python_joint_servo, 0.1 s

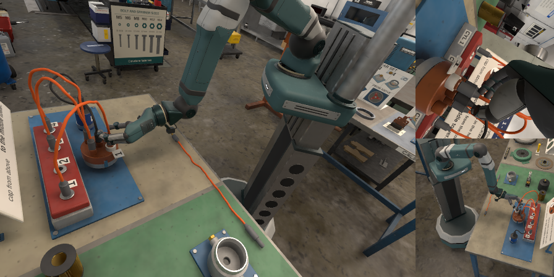R joints -35 62 107 -66 -79, 605 342 973, 95 -6 -30, 6 100 0, 23, tips 15 28 124, 21 65 125, 4 67 125. Torso joints 780. Base. Camera 356 800 1403, -6 -77 -63, -97 -10 21
arm.servo_j([-0.607, 1.076, 1.875, -1.144, -1.383])
arm.gripper.move(0.023)
arm.move_thumb(0.015, 0.028, 0.124)
arm.move_index(0.021, 0.065, 0.125)
arm.move_middle(0.004, 0.067, 0.125)
torso.move(0.780)
base.move(0.000, 0.000, 0.000)

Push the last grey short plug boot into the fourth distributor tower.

arm.servo_j([-0.664, 1.031, 2.031, -1.249, -1.375])
arm.gripper.move(0.022)
arm.move_middle(0.004, 0.065, 0.125)
